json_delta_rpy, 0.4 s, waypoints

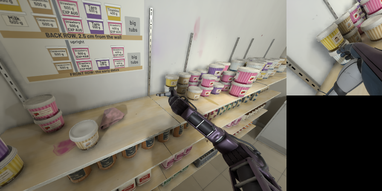R 655 -252 1419, 87 45 -21, 46 -89 1, 81, tips 13 -19 99, 18 98 99, 4 99 100, -11 99 97, -23 95 80. Base. Head -11 28. Camera 141 -20 1686, 87 -17 -47, -19 -98 0

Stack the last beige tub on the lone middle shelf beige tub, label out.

{"arm": {"position": {"x": -56.8, "y": 137.3, "z": -23.5}, "rotation": {"roll": 0.2, "pitch": 0.0, "yaw": 13.0}, "thumb": {"thumb_x": 0.0, "thumb_y": 0.0, "thumb_z": -1.0}, "index": {"index_x": -0.1, "index_y": 0.2, "index_z": -0.1}, "middle": {"middle_x": 0.0, "middle_y": 0.1, "middle_z": -0.1}, "ring": {"ring_x": 0.1, "ring_y": 0.1, "ring_z": -0.1}, "little": {"little_x": -0.3, "little_y": 0.8, "little_z": -0.8}}, "head": {"pan": 0.2, "tilt": -0.1}}
